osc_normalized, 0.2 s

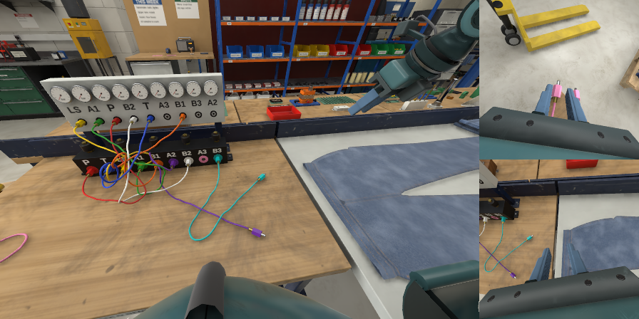R 459 -372 301, 51 13 -85, 25 -97 1, 32. L 205 764 46, -36 49 -79, 79 61 2, 26. Base. Camera 114 -13 455, 77 -11 -63, -15 -99 0

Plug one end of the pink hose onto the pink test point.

[0.000, 0.000, 0.000, 0.000, 0.000, 0.000, 0.41, -0.015, 0.007, -0.098, 0.000, 0.000, 0.000, 0.52, 0.000, 0.000, 0.000]
